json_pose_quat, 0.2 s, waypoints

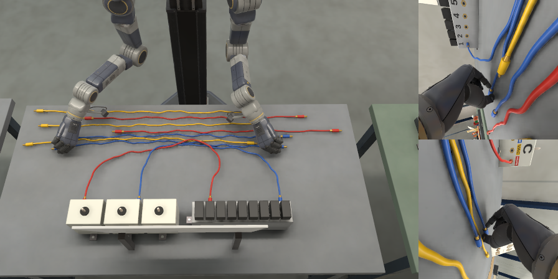R 464 -471 12, 16 -72 -68, 98 19 4, 7, tips 13 31 124, 15 63 126, 6 43 75, -10 40 66, -21 39 60. L 467 347 12, 6 73 -68, -100 4 -4, 7, tips 13 -31 124, 15 -63 125, 6 -44 75, -10 -40 66, -21 -39 60. Base. Camera 1076 81 1202, -47 1 -88, 1 100 0
{"right": {"position": [0.464, -0.471, 0.012], "rotation": [0.322, 0.591, 0.699, -0.242], "gripper": 0.007, "thumb": [0.013, 0.031, 0.124], "index": [0.015, 0.063, 0.126], "middle": [0.006, 0.043, 0.075], "ring": [-0.010, 0.040, 0.066], "little": [-0.021, 0.039, 0.060]}, "left": {"position": [0.467, 0.347, 0.012], "rotation": [0.303, -0.640, 0.655, 0.265], "gripper": 0.007, "thumb": [0.013, -0.031, 0.124], "index": [0.015, -0.063, 0.125], "middle": [0.006, -0.044, 0.075], "ring": [-0.010, -0.040, 0.066], "little": [-0.021, -0.039, 0.060]}, "base": [0.000, 0.000, 0.000]}

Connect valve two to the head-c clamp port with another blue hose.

{"right": {"position": [0.464, -0.469, 0.007], "rotation": [0.321, 0.592, 0.699, -0.242], "gripper": 0.008, "thumb": [0.018, 0.030, 0.125]}, "left": {"position": [0.466, 0.347, 0.007], "rotation": [0.299, -0.641, 0.656, 0.264], "gripper": 0.009, "thumb": [0.019, -0.029, 0.125], "little": [-0.021, -0.039, 0.059]}}
